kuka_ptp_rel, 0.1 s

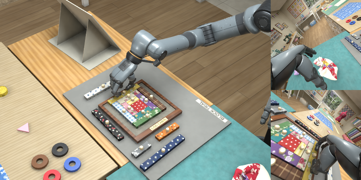R joints -4 50 22 102 43 -70 12, 509 -586 38, 7 -3 -100, 95 -29 7, 17, tips 17 21 108, 26 66 109, 6 44 73, -13 41 66. L joints 101 49 -62 99 -104 94 -110, 505 -29 287, 0 0 -100, -100 0 0, 96, tips 17 13 122, 29 -106 123, 6 -107 125, -18 -107 121. Torso joints 653. Camera 1352 80 1114, -58 -41 -70, -58 81 0

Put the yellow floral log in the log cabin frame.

R: PTP_REL {A1 1.27, A2 1.99, A3 1.06, A4 -3.95, A5 5.47, A6 0.69, A7 -6.72}
R: GRIP(15.4)
R: SET_thumb({thumb_x -0.8, thumb_y 3.9, thumb_z 0.4})
L: PTP_REL {A1 0.05, A2 -0.19, A3 -0.06, A4 -0.18, A5 -0.05, A6 0.01, A7 -0.01}
